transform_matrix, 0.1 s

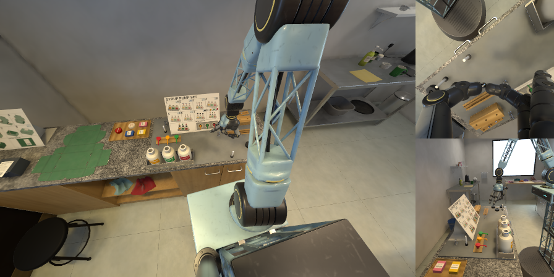R 514 -87 201, 1 -1 -100, 73 68 0, 5, tips 0 -17 158, 30 110 169, 0 12 160, -30 101 173. Base. Camera 10 185 940, 56 -15 -81, -26 -97 0
matrix: -0.683 0.731 0.007 0.514 0.731 0.683 -0.006 -0.087 -0.009 0.001 -1.000 0.201; gripper: 0.005; thumb: 0.000 -0.017 0.158; index: 0.030 0.110 0.169; middle: 0.000 0.012 0.160; ring: -0.030 0.101 0.173
base: 0.000 0.000 0.000

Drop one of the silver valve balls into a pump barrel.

matrix: -0.683 0.730 0.000 0.504 0.730 0.683 -0.001 -0.031 -0.001 -0.001 -1.000 0.210; gripper: 0.000; thumb: 0.000 -0.015 0.157; index: 0.030 0.112 0.168; middle: 0.000 0.008 0.158
